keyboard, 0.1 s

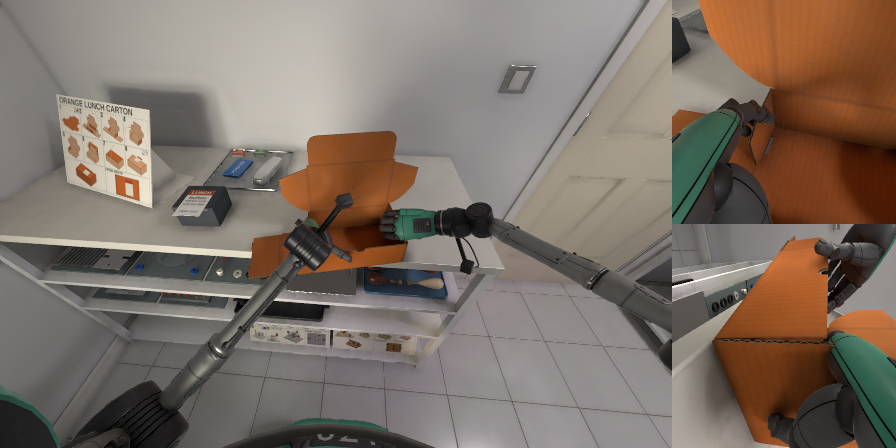R 155 487 470, -27 68 68, -96 -13 -25, 14, tips 12 32 123, 21 62 123, 4 60 123, -12 65 121, -28 67 110. L -18 467 413, 45 83 33, 65 -5 -76, 96, tips 14 34 110, 21 -122 114, 5 -127 112, -12 -124 110, -29 -120 90. Base. Head 3 43. Camera 1426, 0 70 71, 100 0 0

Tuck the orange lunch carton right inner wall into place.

R> x13 thumb 0 -1 1
